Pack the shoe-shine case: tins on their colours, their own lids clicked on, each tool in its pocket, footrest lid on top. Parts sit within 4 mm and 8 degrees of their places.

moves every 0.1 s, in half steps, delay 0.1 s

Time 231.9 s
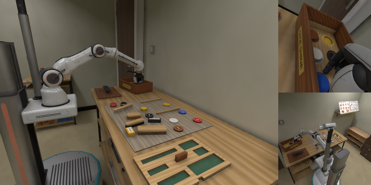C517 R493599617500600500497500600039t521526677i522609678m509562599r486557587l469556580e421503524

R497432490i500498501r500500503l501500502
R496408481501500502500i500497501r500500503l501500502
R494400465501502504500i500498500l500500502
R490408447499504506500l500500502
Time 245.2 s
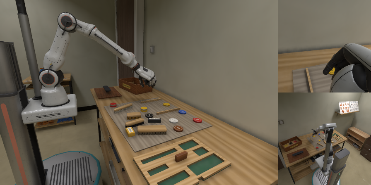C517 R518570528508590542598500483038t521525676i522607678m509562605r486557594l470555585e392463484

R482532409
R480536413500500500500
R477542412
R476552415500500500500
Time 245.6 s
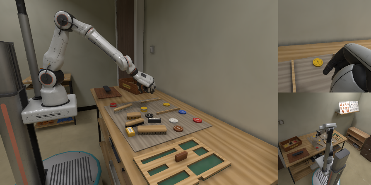C517 R515577508508590543598500483038t521525676i522607678m509562605r486557594l470555585e392463478

R478562424
R484562445
R490552467500502500500
R494538485
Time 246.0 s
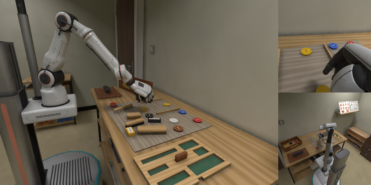C517 R511590492508590544598500483038t521525676i522607678m509562605r486557594l470555585e397465473

R496524495
hold
R498500501
hold
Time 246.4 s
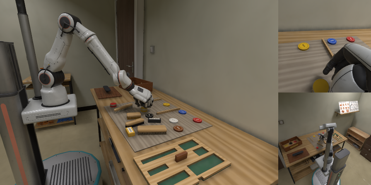C517 R510596490508590544598500482038t521525676i522607678m509562605r486557594l470555585e401467472

hold
R498510501
R497522502499498498500
R498526501
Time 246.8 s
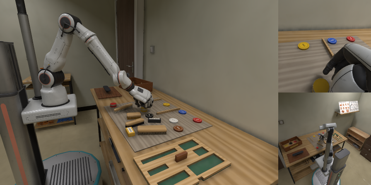C517 R510598490508590543598500482038t521525676i522607678m509562605r486557594l470555585e401467472

R500522500500500500500
R497512500
R497502500
hold
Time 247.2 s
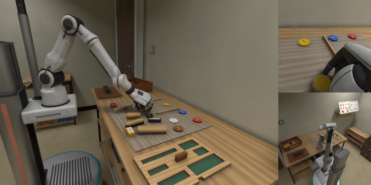C517 R510602491508590543598500482038t521525676i522607678m509562605r486557594l470555585e404469471

hold
Rt500505500i500495500
hold
Rt500505500i500495500
Rt500504500i500495500
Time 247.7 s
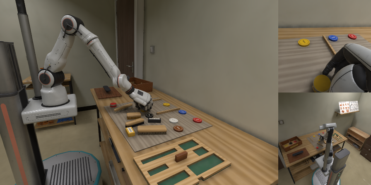C517 R510602490508590543598499482032t521529676i522603678m509562605r486557594l470555585e404469471

Rt500504500i500495500
Ri499495500
Ri500497499r500500499
Rt501508499i501491498m500500496r500501496l500501497
Rt501514497i502486497r500500496l501500496
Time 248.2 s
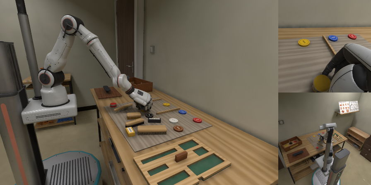C517 R510602490508590543598499482029t521531677i522600678m509562605r486557594l470555584e404469471

Rt501515497m500500495r500500496l501501496
Rt501515497i501485497m500500495r500500496l501501496
Rr500500496
Rm500500496r500501496l500501497
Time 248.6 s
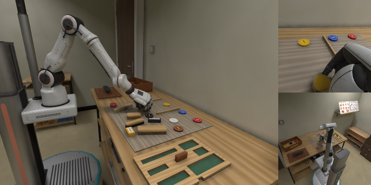C517 R510602490508590543598499482027t522533676i521599678m509562598r486557588l470557579e404469471

Rm500500496r500501496l500501497
hold
R498490501m500500496r500501496l500501497
R498476501m500500496l500501497
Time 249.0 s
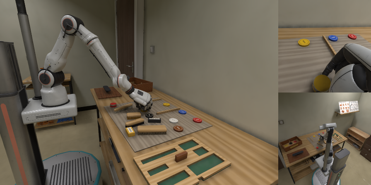C517 R510602490508590543598499482027t521533676i521599678m509562594r486558584l470558575e404469471

R499452508
R500424523t500515497m500502498r499502498l500501498
R500410540
R500410557500498500500
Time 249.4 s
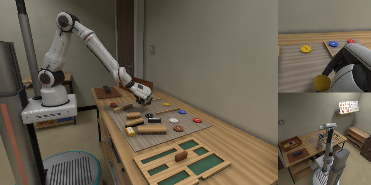C517 R510589494509590543598499482027t521533676i521599678m509563590r486560580l469559572e398465473

R500418570
R500428580500498500500
R498436587
R498442591
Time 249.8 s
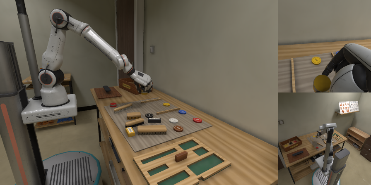C517 R510573510508590543599499483028t521533676i521599678m509564590r485560580l469560572e387461478

R498448594501498502500
R496454598
R495458606502498499500
R493462610502498499500
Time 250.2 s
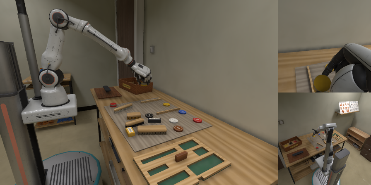C517 R510562531507590543599499484028t521533676i521599678m509564590r485560580l469560572e383459482

R490466617
R488470621503498500500
R487476620503496500500
R486480618
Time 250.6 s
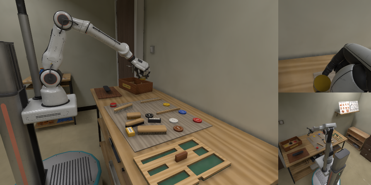C517 R508555558507590543599500485028t521533676i521599678m509564590r485560580l469560572e384460488

R484484619502498499500
R483488618502498499500
R482492619
R480496617502496499500
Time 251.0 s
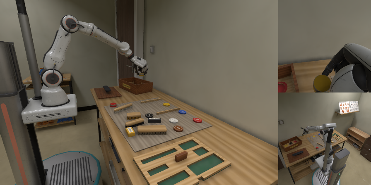C517 R505552584506590543599499487028t521533676i521599678m509564590r485560580l469560572e388464497

R476500615
R476504611
R476508611503498500500
R476512608
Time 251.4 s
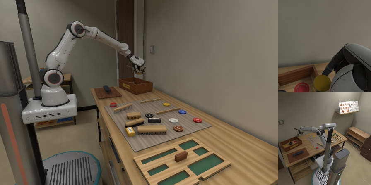C517 R500553610506590543599499488028t521533676i521599678m509564590r485560580l469560572e392470509

R475516606502498499500
R472522606502496499500
R471530602
R470536600
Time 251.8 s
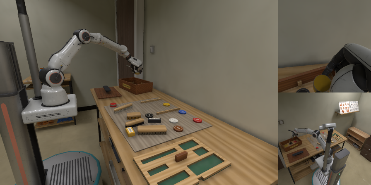C517 R494558635504590543600500490028t521533676i521599678m509564590r485560580l469560572e396479524

R469544596502498499500
R470552590
R472564583
R472574576504498499500
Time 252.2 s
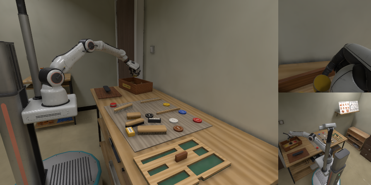C517 R488569656504590543600500491028t521533676i521599678m509564590r485560580l469560572e397494538

R477584560
R484584545502498499500
R489574526
R494558512
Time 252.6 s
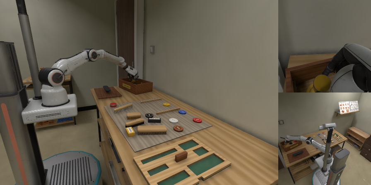C517 R483588669503590543600500492028t521533676i521599678m509564590r485560580l469560572e398512549

R498540501
R500526497
hold
R500500497
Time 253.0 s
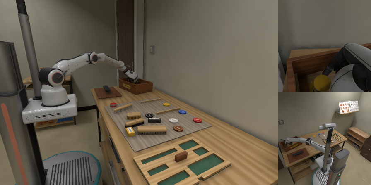C517 R483597670504590544600500493028t521533676i521599678m509564590r485560580l469560572e398518551

hold
hold
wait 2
R499494496
hold
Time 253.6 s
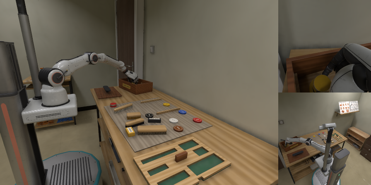C517 R483597670504590544600500493028t521533676i521599678m509564590r485560580l469560572e399519551

hold
R499498496
hold
hold
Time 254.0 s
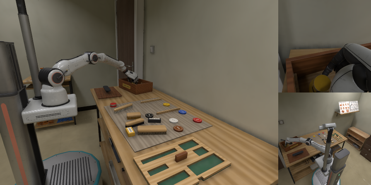C517 R483596670504590544600500492028t521533676i521599678m509564590r485560580l469560572e399518551

R498498497
R496502495
R496508495502500499500t500515497i503485497m500500499r500501499
R498512497
R499508498
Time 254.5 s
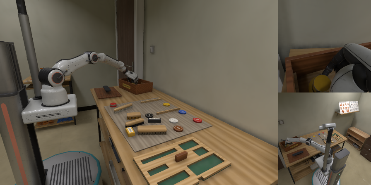C517 R483597670504589544600499493028t521533676i521599678m509564589r486560580l469560572e398517551

hold
R499500496
hold
Rt500513497i501486497
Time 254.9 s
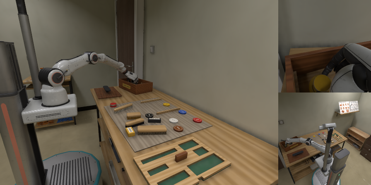C517 R483599670504589545600499492028t520533676i522599678m509564589r486561579l469560572e398518551

R499498498t500506499i500494499
Rt500499500i500501500
Rt500499500
Rt500498500i501501500
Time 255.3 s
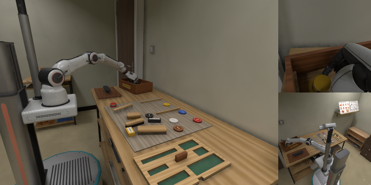C517 R483599670504589545600499492029t520532676i522600678m509564589r486561579l469560572e399518551

Rt500497500i501501500
Rt499495500i500503500
Rt500494501i499505500m500498507r500498506l501498505
Rt500494501m500497510r500498505l500498504
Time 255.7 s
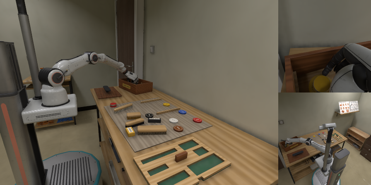C517 R483599670504589545600499492032t521530676i523603678m509564589r486561579l469560572e399518551

Rt501496501i500501500m500497511r500497510l501497508
R499486496t501495500i500501500m500500509l500499505
R498470494500500500500m500501506r500499506l501500505
R497444482498500501500t500500499r500500503l501500502
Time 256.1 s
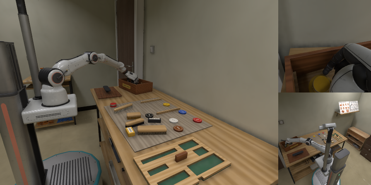C517 R482598670504589545600500492038t521525677i522606678m509561601r486557589l469556580e398517551

R492426466496500501500t500503500m500500502r500500503l501500502
R488416441492500499500m500500501l500500502
R483422418486502501500l500500502
R479438398484502502500r500500501
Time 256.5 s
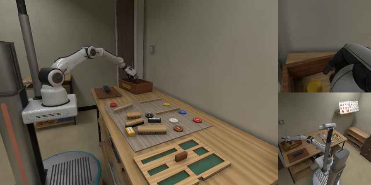C517 R481584663504591542600499492038t522525677i522607678m509561605r486557593l469556583e396504545

R476452388482502503500l501499501
R476464381480502503500
R473474378478502504500
R474484375478502504500
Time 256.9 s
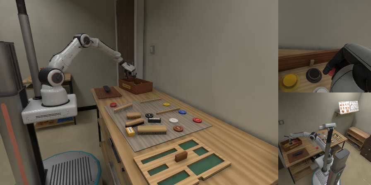C517 R476573639504595531600499491038t522526677i522607678m509562605r486557594l470556584e390483532

R475490374478502504500
R474496375478504504500
R472500376478502504500
R474504375478502504500
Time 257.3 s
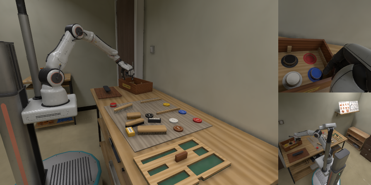C517 R471572611503598517599499489038t522526677i522607678m509562605r486557594l470556584e384471518

R475506374478504504500
R475510376478504504500
R475514376480502503500
R475518376478502504500
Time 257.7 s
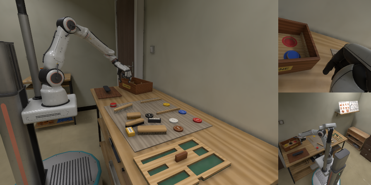C517 R465573584501600503599500487038t522526677i522607678m509562605r486557594l470556584e378463505

R473520378478502504500
R475522376478502504500
R474524379480504503500
R476528378480504503500
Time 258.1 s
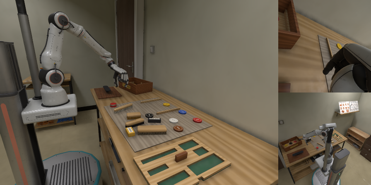C517 R459578557499599489599500486038t522526677i522607678m509562605r486557594l470556584e372459495

R476532381480502503500
R477538382480502503500
R478542387480504503500
R481542404482504503500
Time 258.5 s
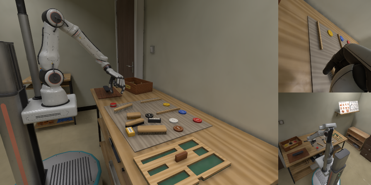C517 R454585530497597475599499484038t522526677i522607678m509562605r486557594l470556584e368457487

R484540425487502502500
R488534451491500502500
R494528475
R497516490497500500500
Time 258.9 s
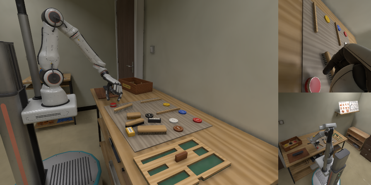C517 R450594513494594467598500483038t522526677i522607678m509562605r486557594l470556584e369457486

hold
hold
hold
hold
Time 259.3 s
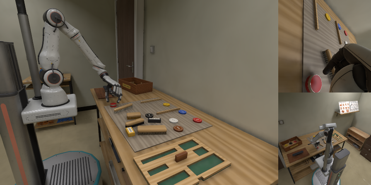C517 R450596512495594466598499483038t522526677i522607678m509562605r486557594l470556584e370457487

R502500499
R503502500
hold
hold
hold
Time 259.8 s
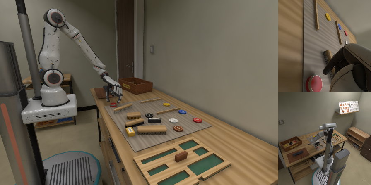C517 R450596512494594466598499483038t522526677i522607678m509562605r486557594l470556584e371457488

R497510500
R497522500
R499526498
R499522498
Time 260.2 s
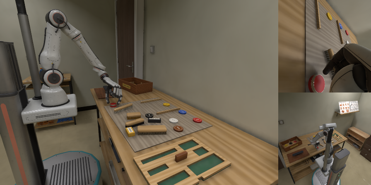C517 R450599512494594466598499483038t522526677i522607678m509562605r486557594l470556584e372458490

R499512498
R500504500
hold
hold
